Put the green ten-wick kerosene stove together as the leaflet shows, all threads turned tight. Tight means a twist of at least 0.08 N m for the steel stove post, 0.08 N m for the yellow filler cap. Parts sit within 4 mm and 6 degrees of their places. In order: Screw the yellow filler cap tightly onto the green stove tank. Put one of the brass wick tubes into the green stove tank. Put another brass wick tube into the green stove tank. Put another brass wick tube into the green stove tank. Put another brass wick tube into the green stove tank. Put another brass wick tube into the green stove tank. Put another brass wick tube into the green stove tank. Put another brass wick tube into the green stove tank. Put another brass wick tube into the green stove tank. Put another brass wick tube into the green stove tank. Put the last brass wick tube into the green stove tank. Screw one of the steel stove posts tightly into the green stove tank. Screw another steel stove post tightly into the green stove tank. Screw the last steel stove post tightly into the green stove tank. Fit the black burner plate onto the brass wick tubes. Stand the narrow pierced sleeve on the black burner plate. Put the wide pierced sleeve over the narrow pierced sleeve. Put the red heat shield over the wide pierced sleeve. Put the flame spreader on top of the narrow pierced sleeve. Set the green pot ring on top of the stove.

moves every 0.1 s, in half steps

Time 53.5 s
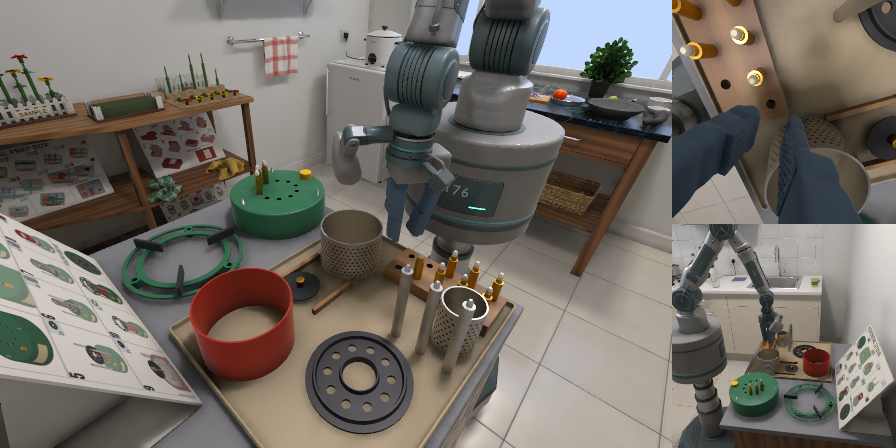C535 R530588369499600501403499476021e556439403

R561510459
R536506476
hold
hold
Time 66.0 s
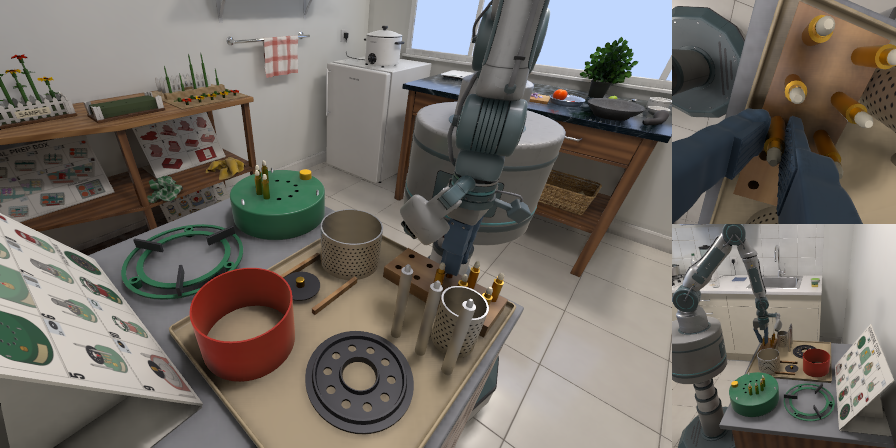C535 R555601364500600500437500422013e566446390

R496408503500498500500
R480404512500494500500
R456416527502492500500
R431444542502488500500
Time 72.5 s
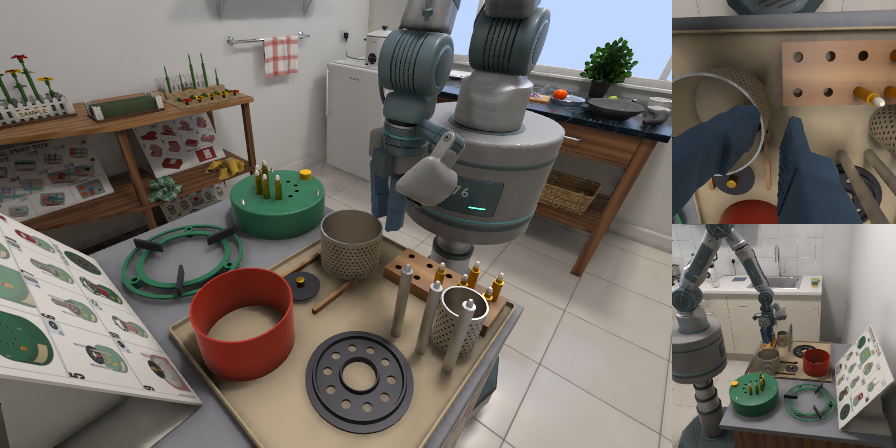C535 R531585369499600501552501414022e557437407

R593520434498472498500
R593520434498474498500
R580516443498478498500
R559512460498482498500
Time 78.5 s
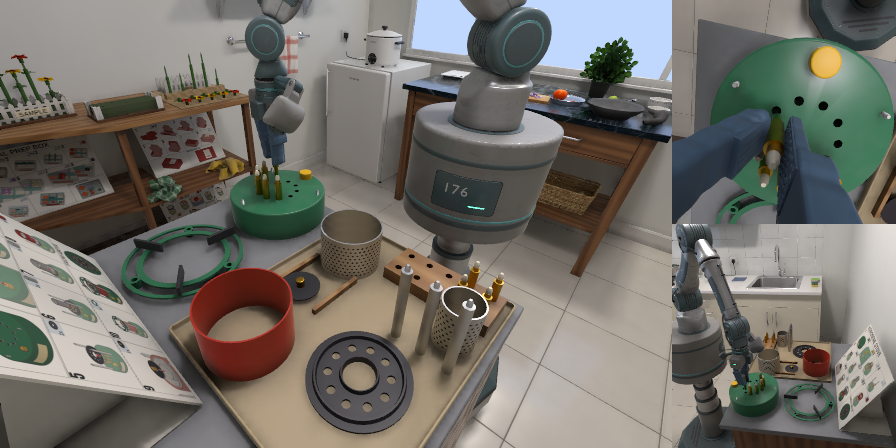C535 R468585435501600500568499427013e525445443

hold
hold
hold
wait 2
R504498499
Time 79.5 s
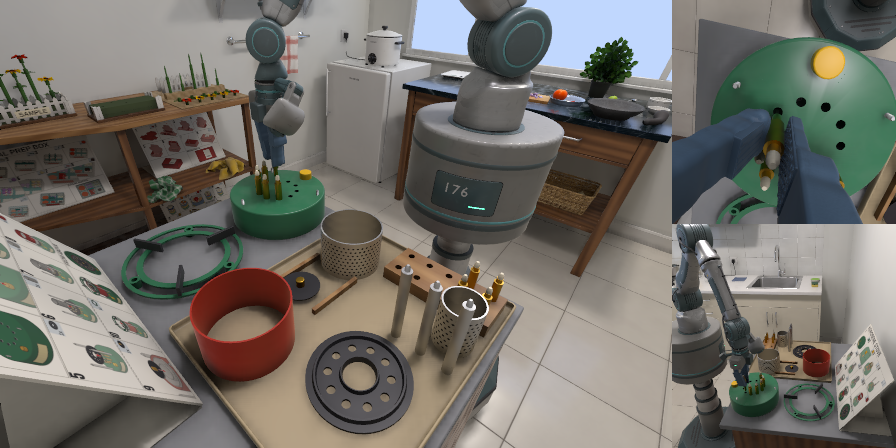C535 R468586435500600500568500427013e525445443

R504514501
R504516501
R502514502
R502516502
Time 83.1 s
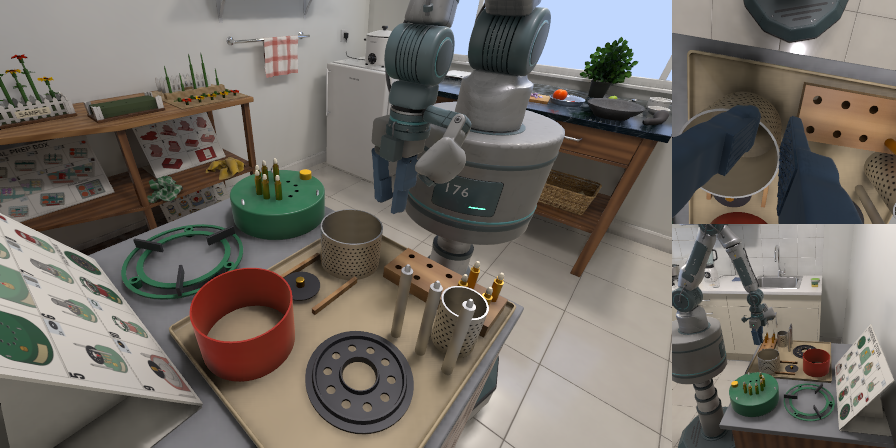C535 R534584382499600501565501424022e558433414

R591516425498502498500
R593516426
R593516426498502498500
R592514429
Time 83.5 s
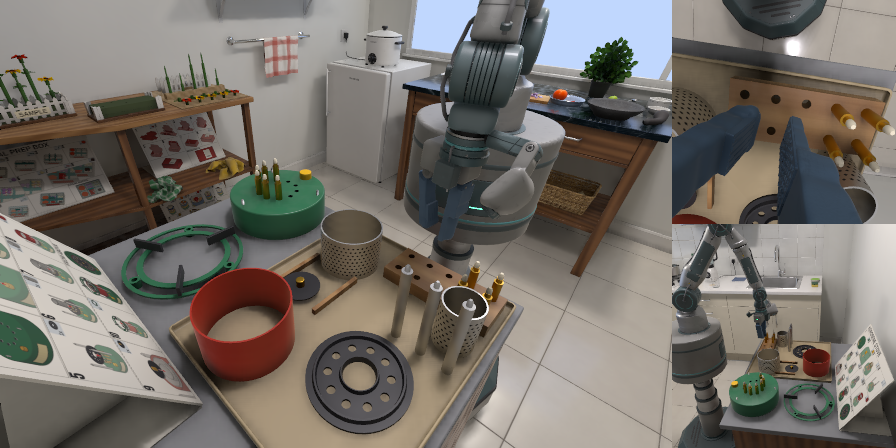C535 R550587369499600501564501423022e568436402

R586514432
R569512445
R547508462500502498500
R523504483
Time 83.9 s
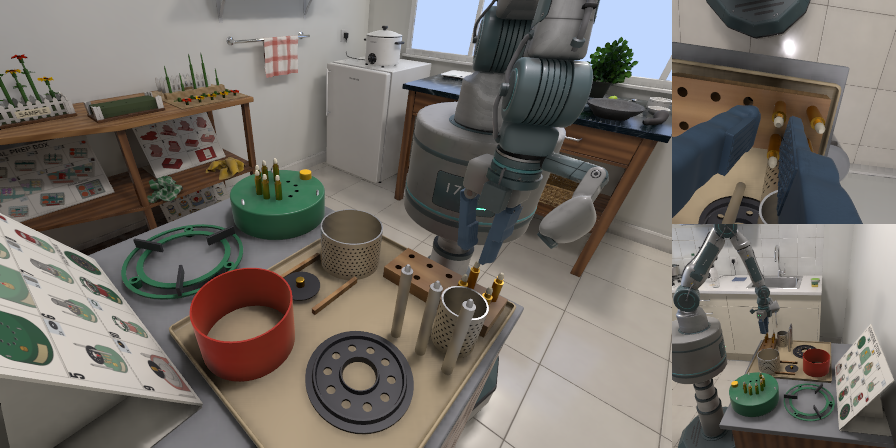C535 R565590357499600501563501422022e576439394

R509500494
hold
R500498502498500498500
hold
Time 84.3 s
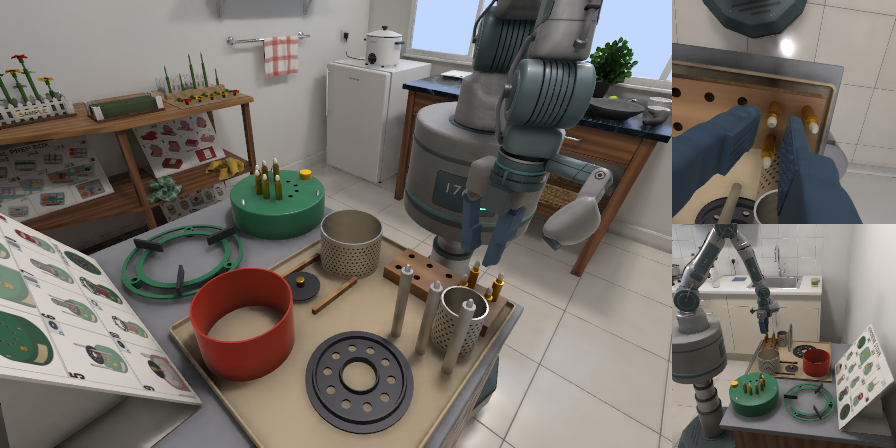C535 R566590356500600500563500422022e576439394

R498498502
R500500502
R500510502
R500522502
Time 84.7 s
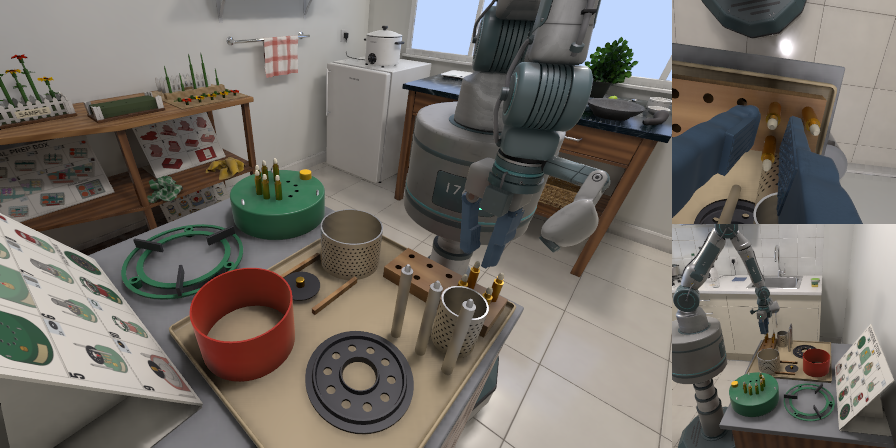C535 R566592356500600500563500422022e576440393

R498538502
R498550502
R500550502
R500540502
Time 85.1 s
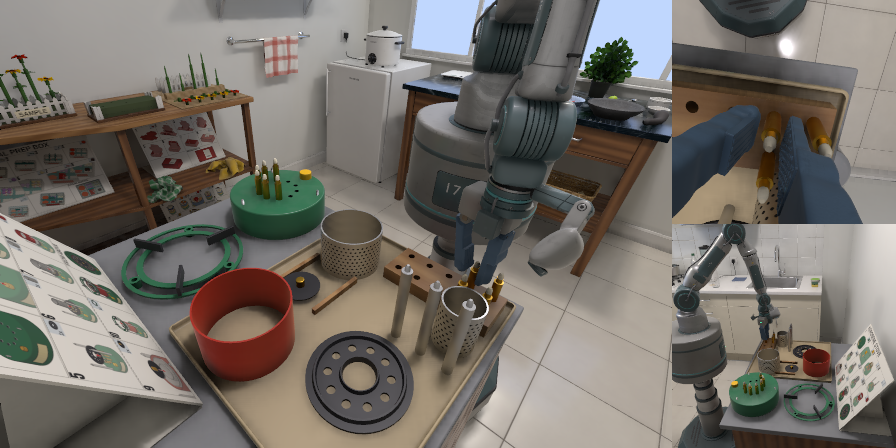C535 R565601356500600500563500422022e574446386

R499524506
R496512509
hold
hold
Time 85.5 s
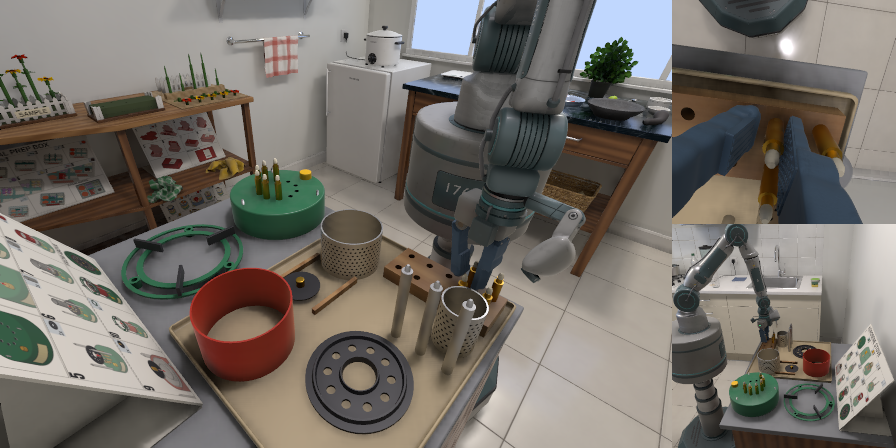C535 R565604357500600500563500422022e572449383

hold
R500498502500500500486
hold
hold
hold
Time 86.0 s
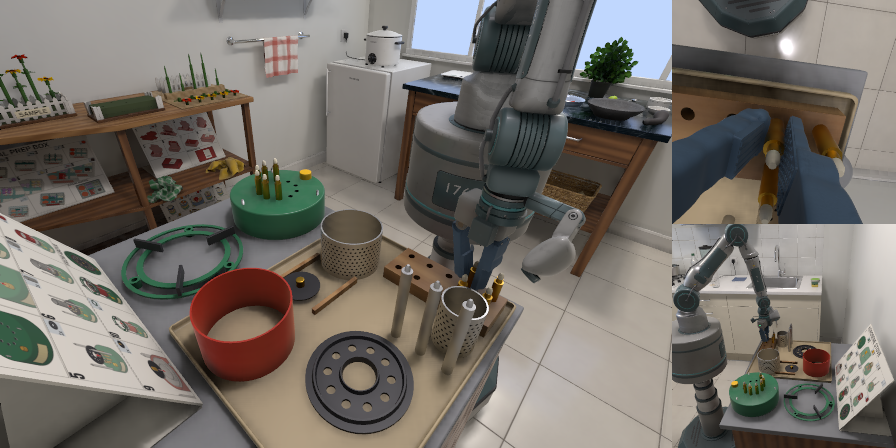C535 R565605357500600500563500422014e572449383

R500488502
R500470502
R500440502
R500410502
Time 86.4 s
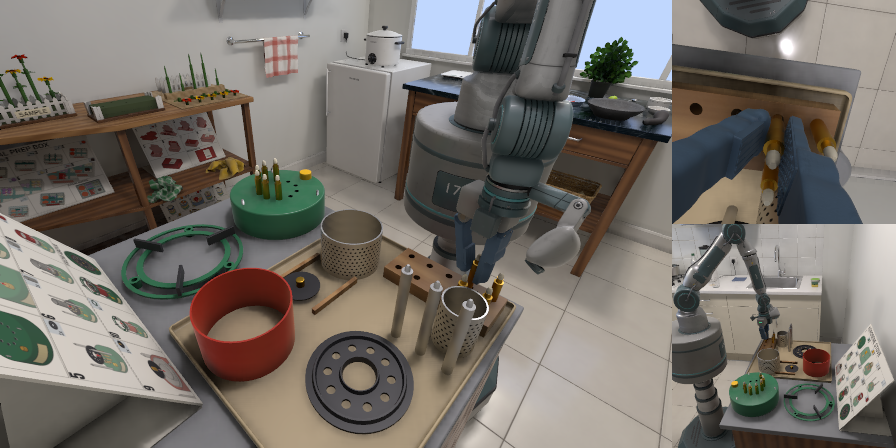C535 R565599357500600500563500422013e574445388

R486400513
R464410532502506500500
R439438553502510500500
R422468567502512500500
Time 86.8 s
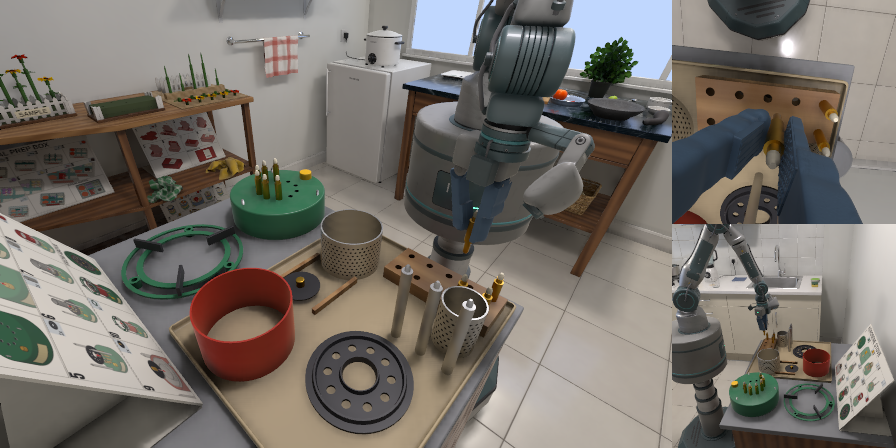C535 R560582361500600500561500421013e574433405

R411490577500514500500
R410498579500514502500
R410500579502516502500
R412502579502514502500
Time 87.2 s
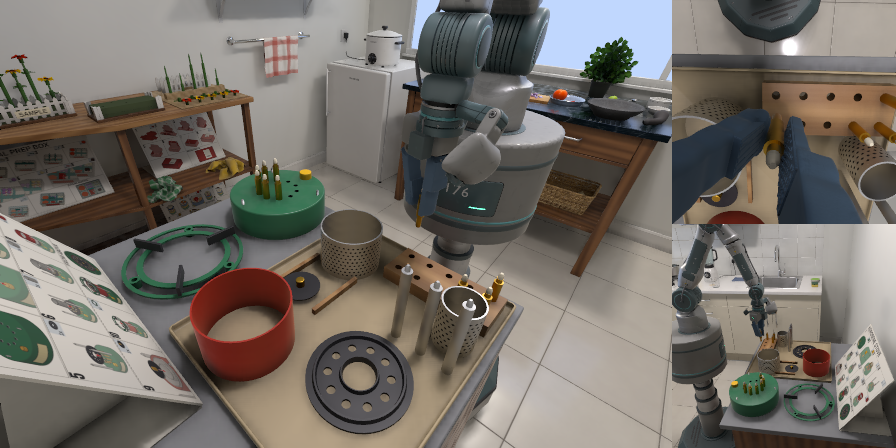C535 R540580378501600499552499415013e565431414

R412502579502514502500
R412502581502514502500
R410502579503514504500
R410502579503514504500
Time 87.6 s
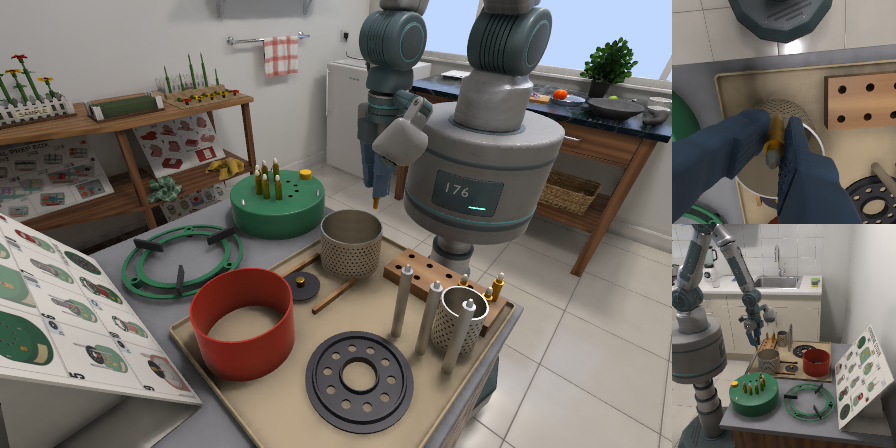C535 R522580393501600499543499410013e554432422

R412502579502516502500
R414502579500516502500
R412502579500514502500
R412502579502514502500
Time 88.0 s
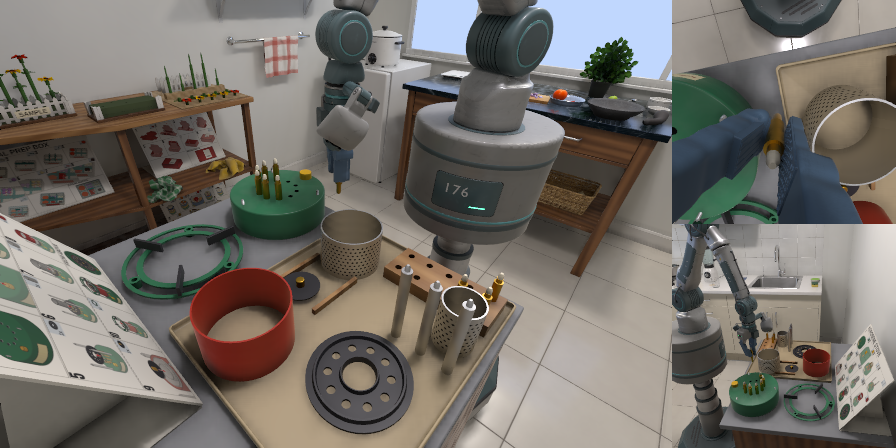C535 R503581409501600499533498406013e545434430

R412502579502514502500
R412502579502514502500
R414502579502514502500
R413504577502514502500
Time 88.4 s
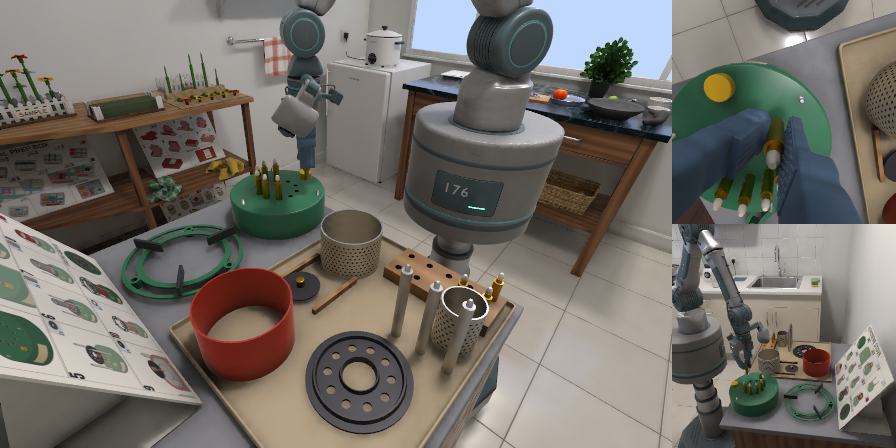C535 R485581425501600499524499403013e535438438

R429510563502512502500
R455522542502508502500
R482524520
R495514507
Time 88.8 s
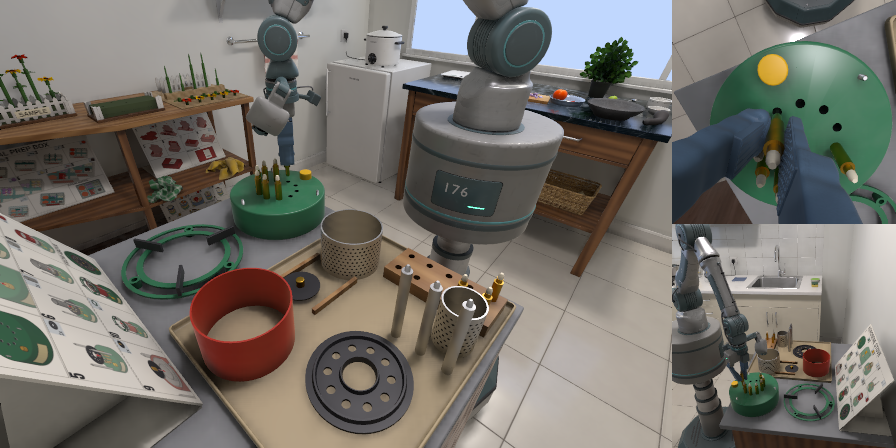C535 R475585434501600500518500402013e528443443

hold
R502498502
hold
R502502502
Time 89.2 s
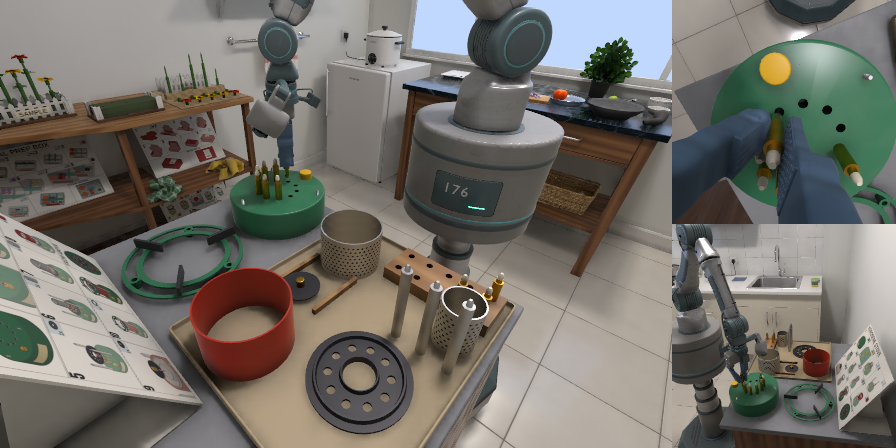C535 R474586434500600500518500402013e527443443

R504510499
R504516499
R504516499
R502516502
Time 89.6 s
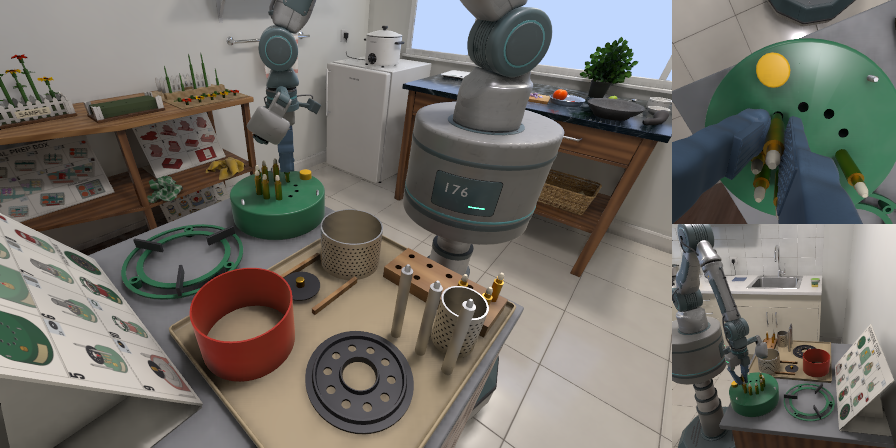C535 R474589434501600500518500402013e525445442

R504520501
R502524502
R502524502
R502516502
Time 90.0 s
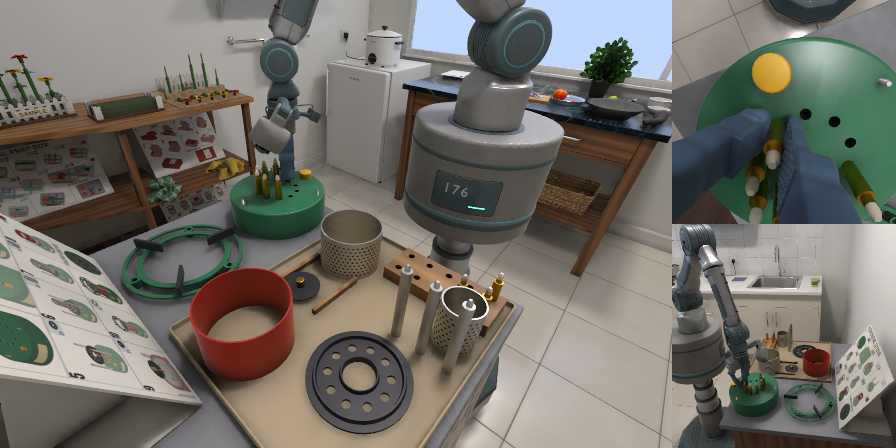C535 R474595434501600500518500402013e522448442

R502506502
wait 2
R502502500500500500510
R502502500498500500508
hold
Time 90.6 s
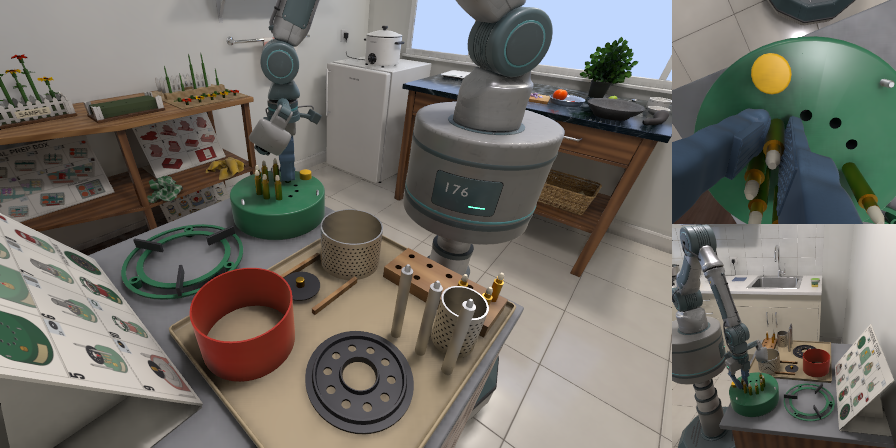C535 R474595434500600500518500402014e522448442

hold
R502496502
hold
R504490501
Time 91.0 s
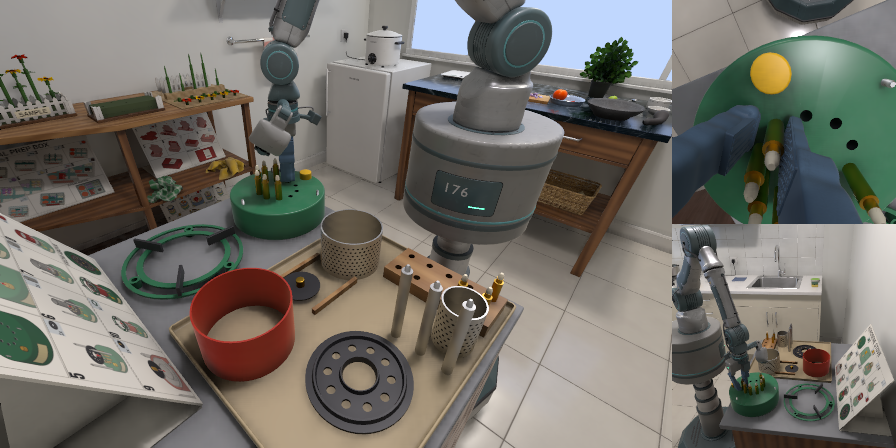C535 R474595434500600499518499402022e521449442

R504480499
R502468498
R502458500
R504440499
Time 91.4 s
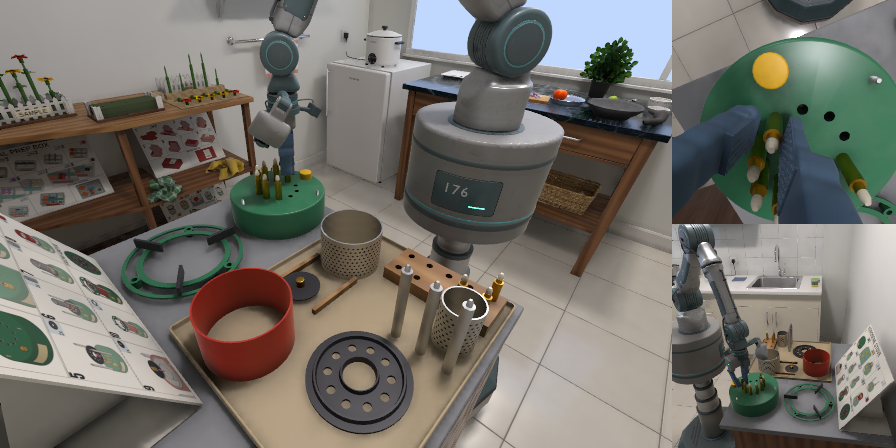C535 R474590433500600499518499402022e525445442

R504416499
R519414482500496500500
R546440456502488500500
R570474431502482500500
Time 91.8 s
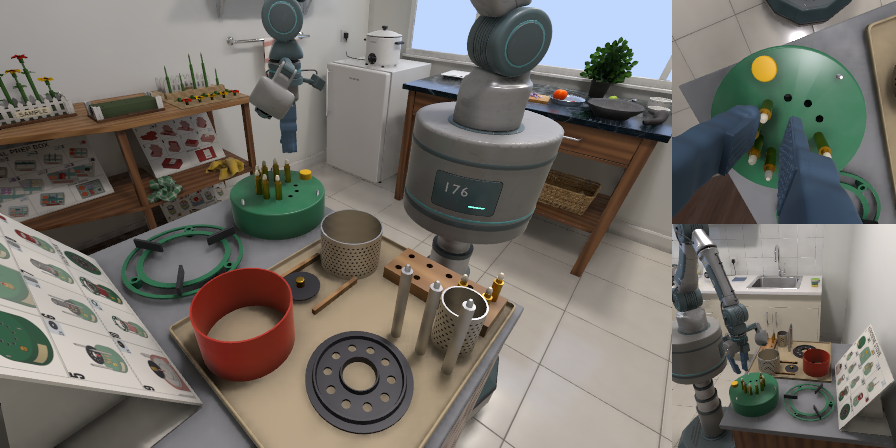C535 R479575429500600500521500402022e537436442

R580498421500480500500
R580512423498480498500
R580516423498480498500
R580516423500480498500
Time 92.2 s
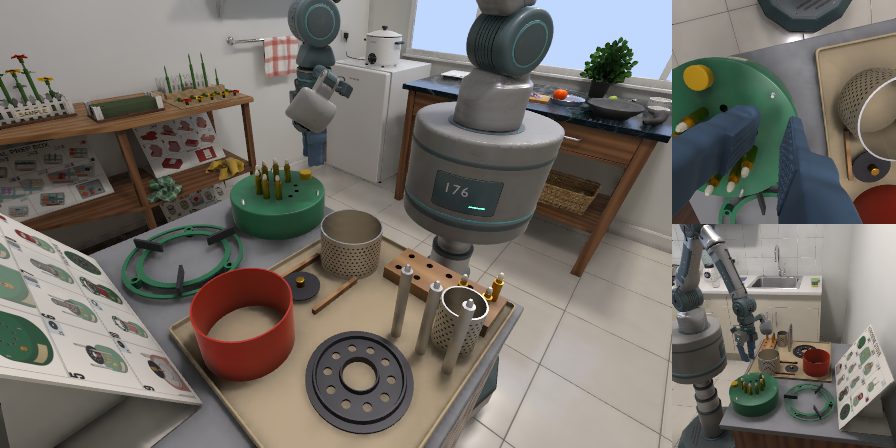C535 R492576415500600500534500406022e544433433

R582514420500480500500
R582516420498480500500
R582516420498480498500
R580516421498478498500
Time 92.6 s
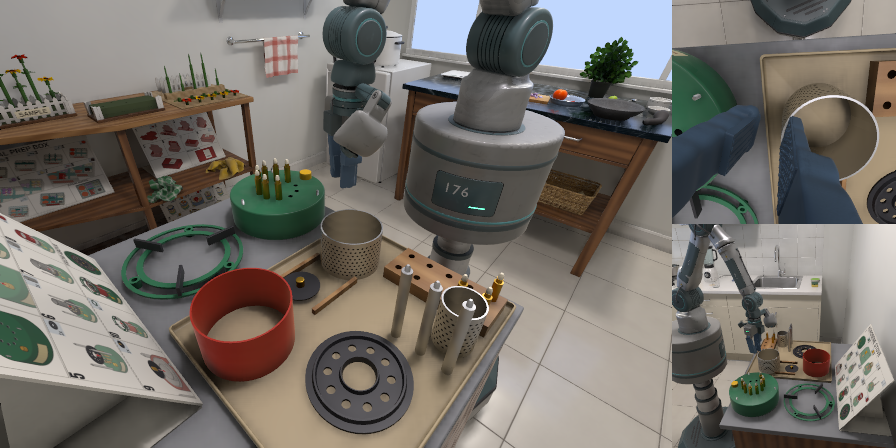C535 R511580397500600501548501413022e550433423

R580514421498478498500
R582516420498480498500
R582516420498480498500
R580516421498480498500
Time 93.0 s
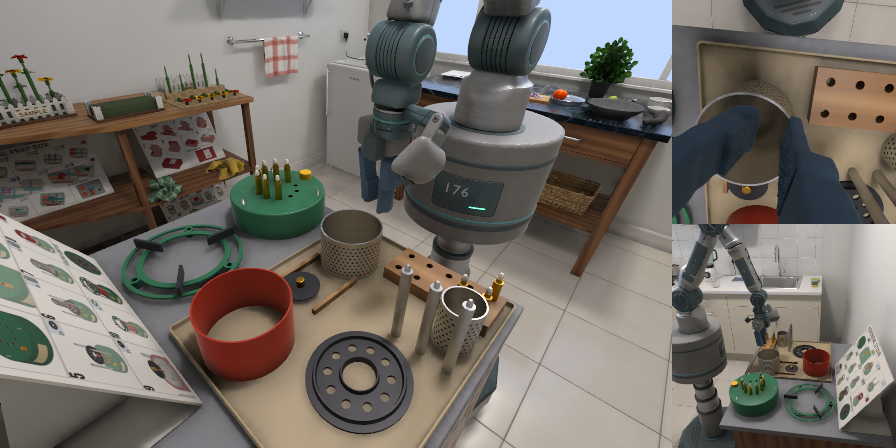C535 R527584380500600501561501421022e556435412

R580516421498480498500
R580516421498480498500
R580516419498480498500
R580516419498480498500
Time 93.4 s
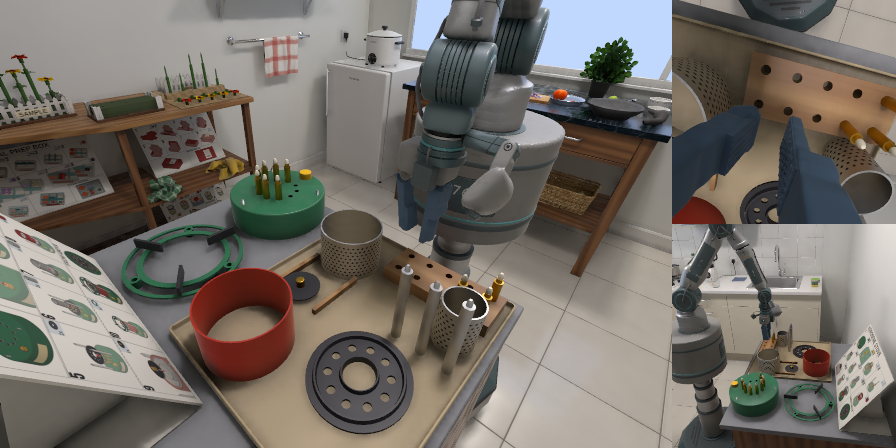C535 R543587364499600501572501430022e564438401

R578516421498480498500
R568512433498482498500
R549510451498486498500
R529506472498492498500
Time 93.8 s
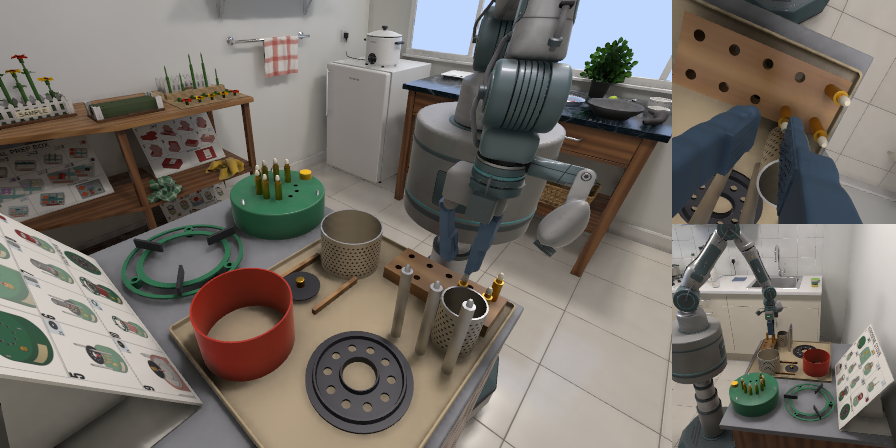C535 R557590350499600500580501440022e572442392

R512502487
hold
hold
hold
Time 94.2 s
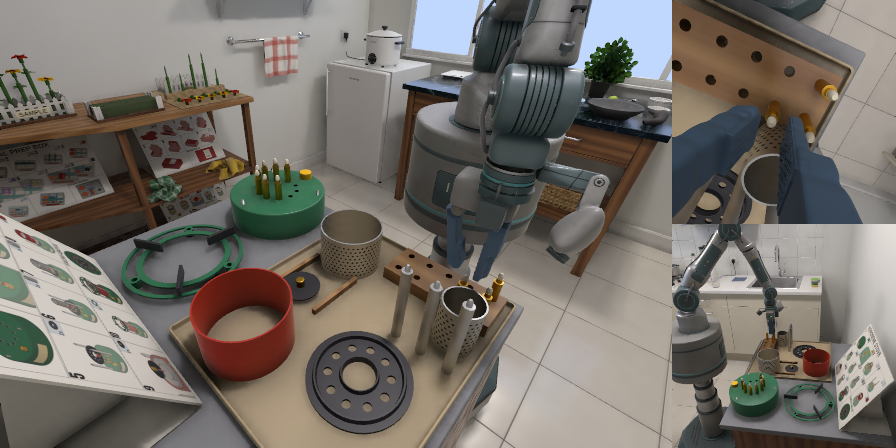C535 R559590348500600500581500441022e572442391

hold
R498498502
hold
hold
hold
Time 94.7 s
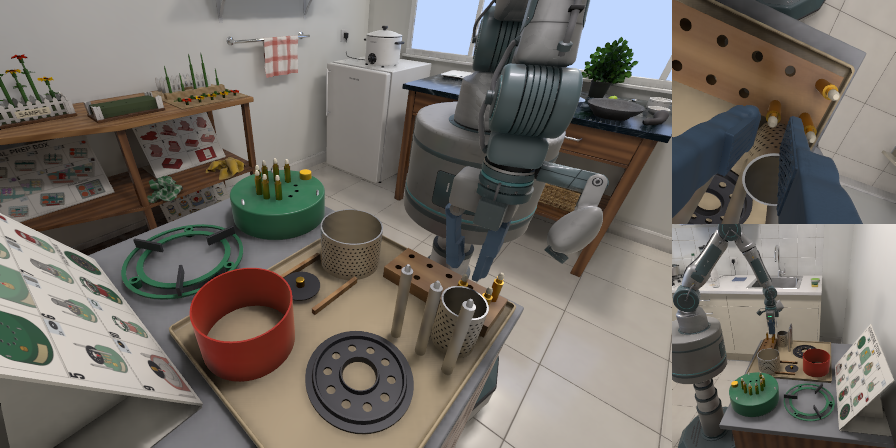C535 R558590348500600500581500441022e572442391

R500508502
R501522504
R501540504
R500550502
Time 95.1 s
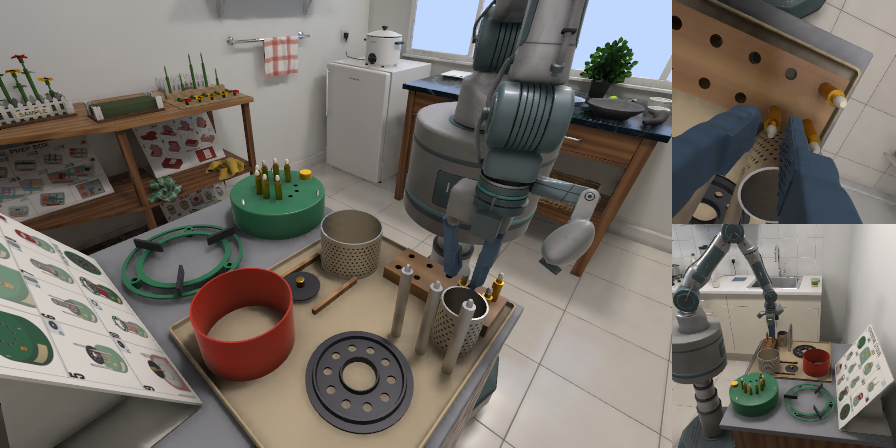C535 R558597349500600500581500441022e571445388

R500548502
R498538502500500500500
R497524505
R495512507
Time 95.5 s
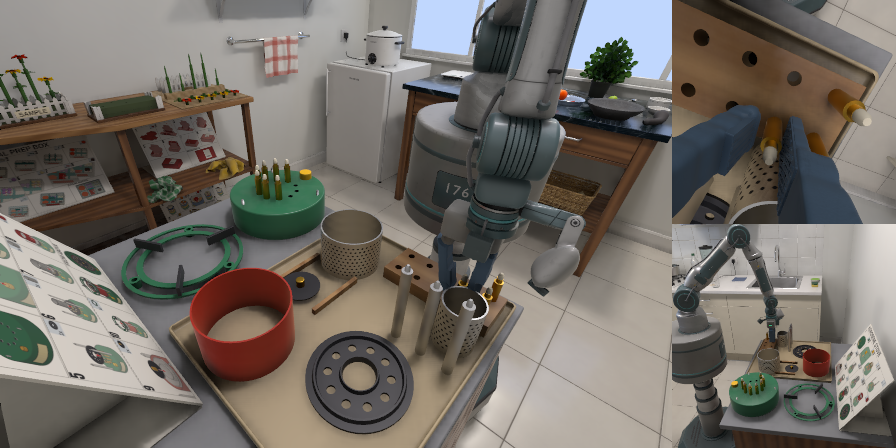C535 R558604349500600500581500441022e569451382

hold
hold
hold
R500498500500500500486
hold
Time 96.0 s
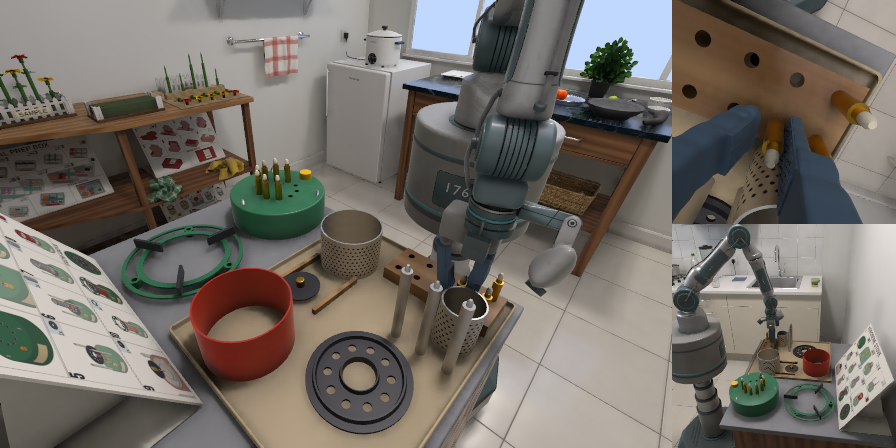C535 R558604349500600500581500441018e568451382

hold
hold
hold
hold
R500488502
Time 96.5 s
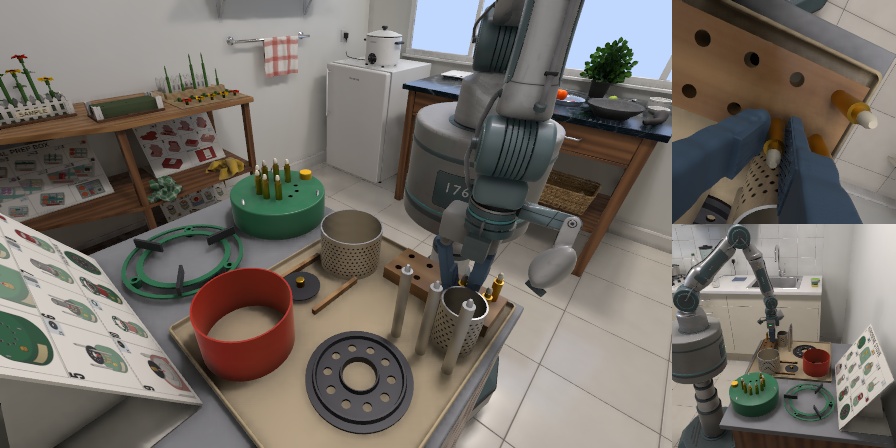C535 R558604349500600500581500441013e568452382

R500472502
R500442502
R500412502
R488400513500494500500
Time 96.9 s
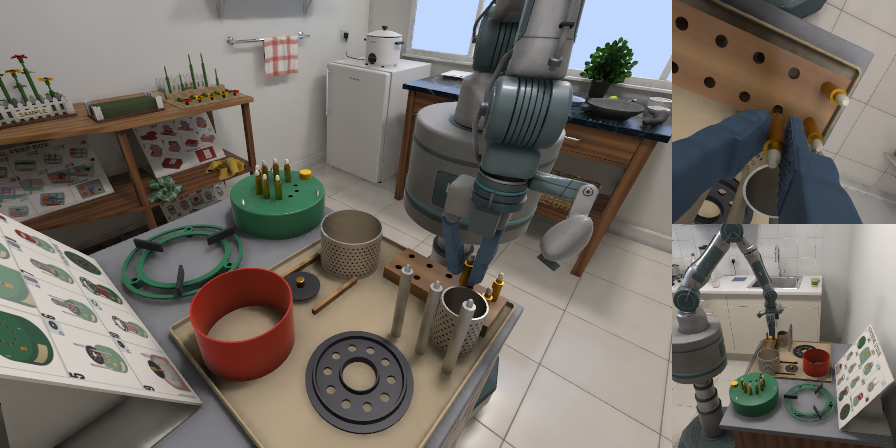C535 R557591349500600499581500441013e571444389

R472408534500486500500
R450434557502478500500
R433462573502472500500
R425484582502468500500
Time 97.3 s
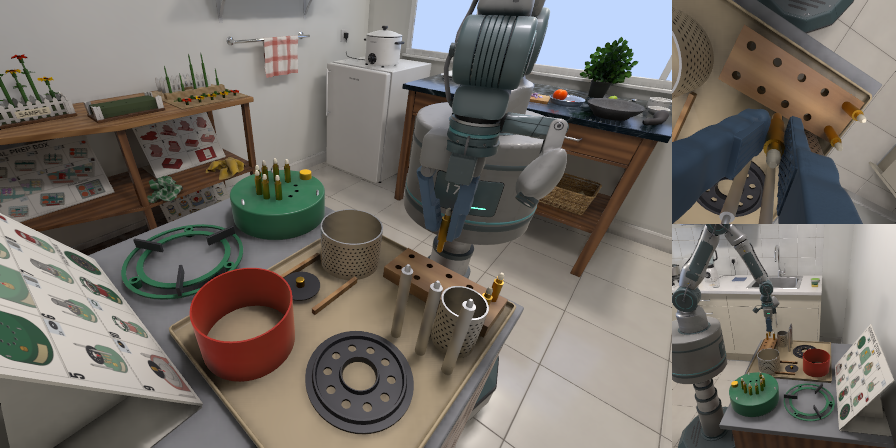C535 R549580359501600499588499453013e569434404

R424494587502466502500
R424496587502464502500
R424498587500464502500
R422498587500464502500
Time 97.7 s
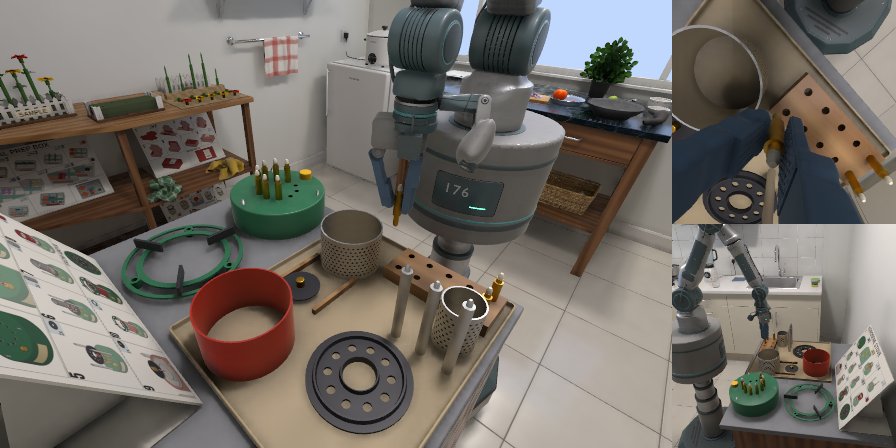C535 R533579376501600499597499477013e561432414

R424498587502466502500
R424498587502466502500
R424498587502466502500
R424498587502464502500
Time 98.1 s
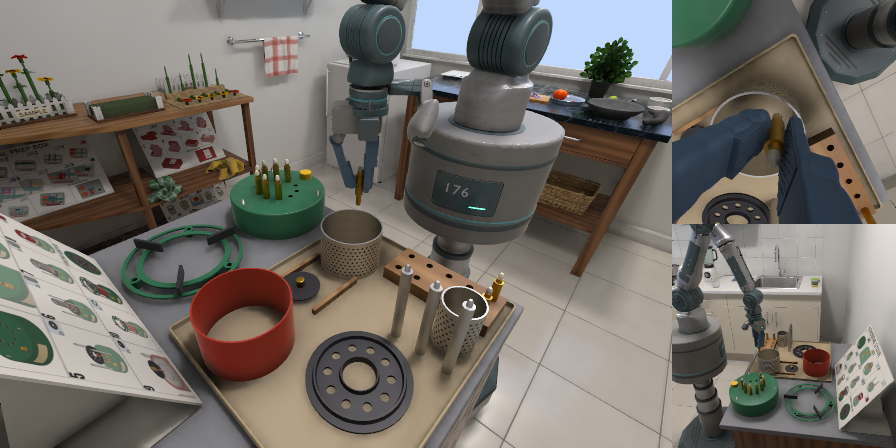C535 R514579395501600499600499504013e553432423

R423498585502464502500
R423498585502466502500
R424498587502466502500
R424498587502464502500
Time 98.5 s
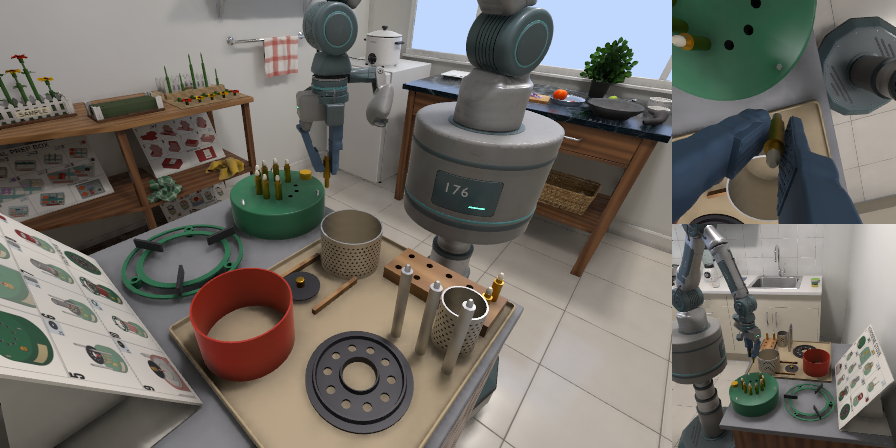C535 R498578413501600499596499529013e545433432

R424498587500464502500
R427504584502466502500
R430516579503468504500
R445528562503474504500
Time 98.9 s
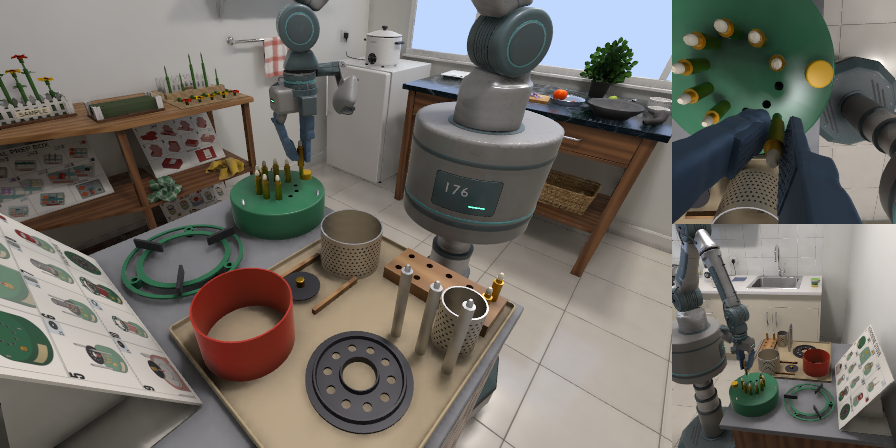C535 R483580429501600500586500551013e536437440

R469538537500486502500
R491532514
R500516502502498502500
hold
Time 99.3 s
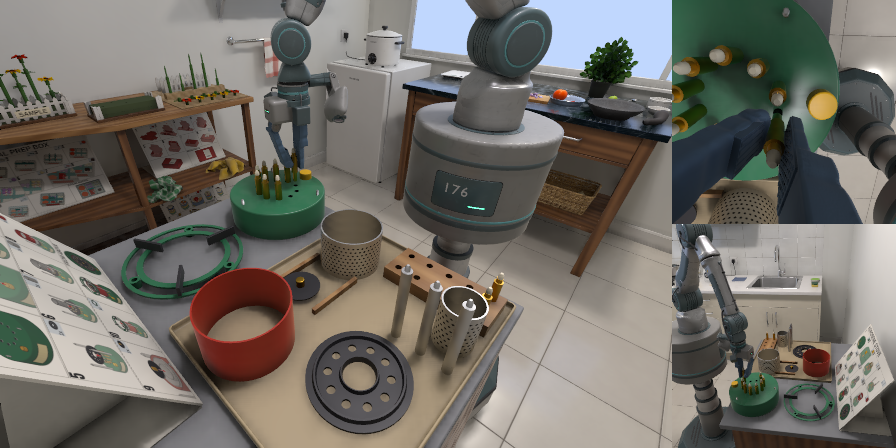C535 R480586432500600500584500554013e530441441

hold
hold
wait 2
R504498501
hold
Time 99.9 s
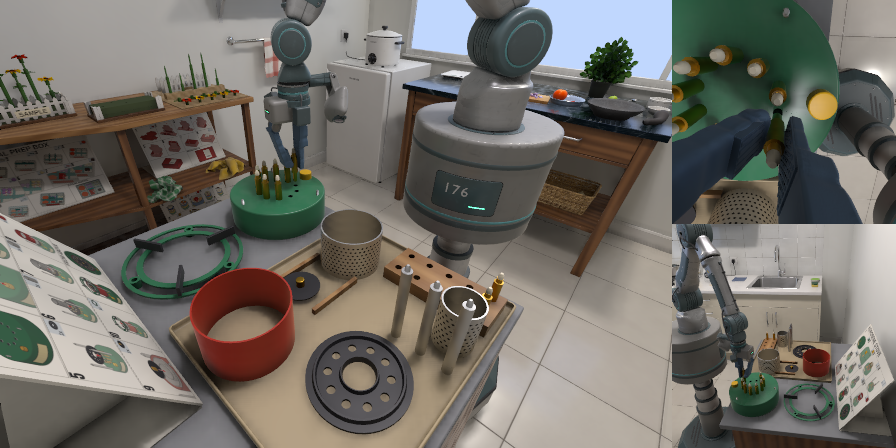C535 R481586432500600501584500555013e530441441

hold
hold
R502506500
R502514500
R502516500
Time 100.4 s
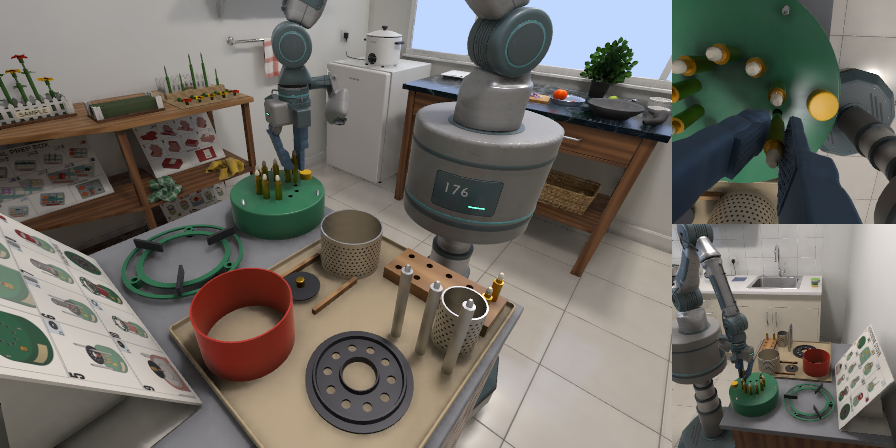C535 R481587432500600501584499555013e529442441

R502514502
R502518502
R504524501
R502526502
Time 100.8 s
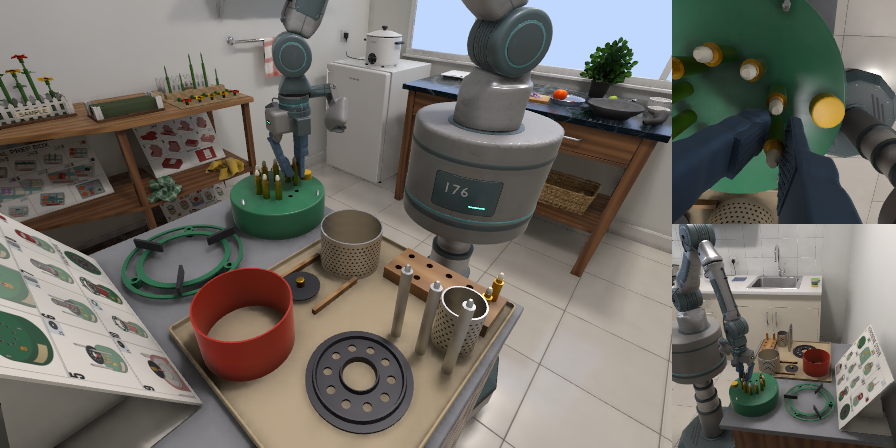C535 R481592432500600501584499555013e526445440

R502522502
R502512502
hold
hold
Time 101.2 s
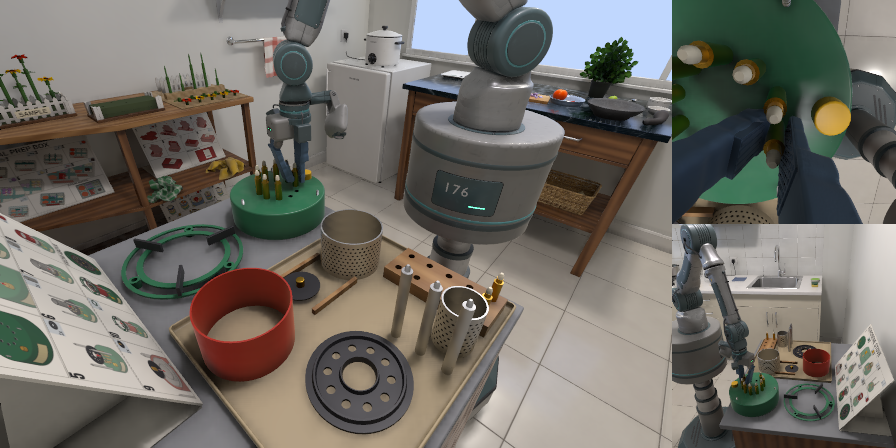C535 R481595432500600500584500555013e524446440

R502502502500500500510
R502502502500500500508
hold
hold
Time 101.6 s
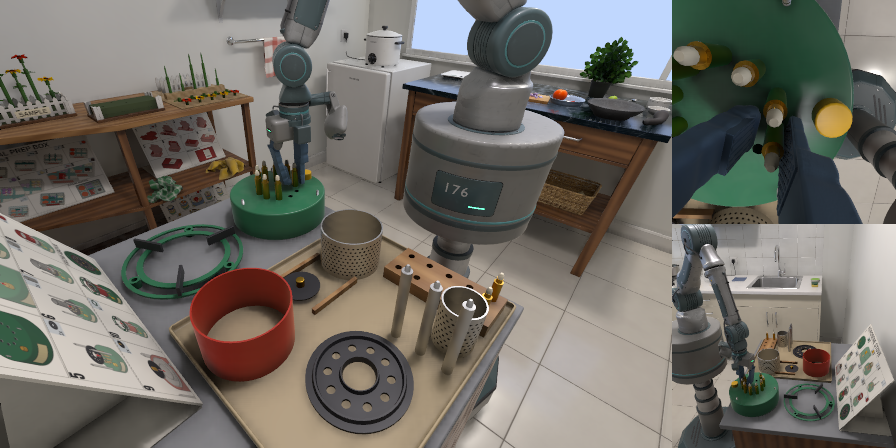C535 R480595432500600500584499555022e524447440

R504490501
R506478501
R506466501
R504458501
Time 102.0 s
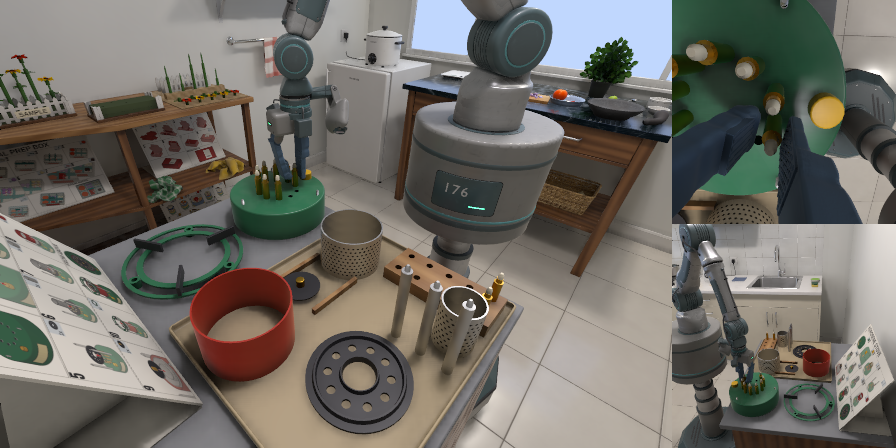C535 R481592432500600501584500555022e526444440

R502438500
R504412499
R523412483500504500500
R554442456500510500500
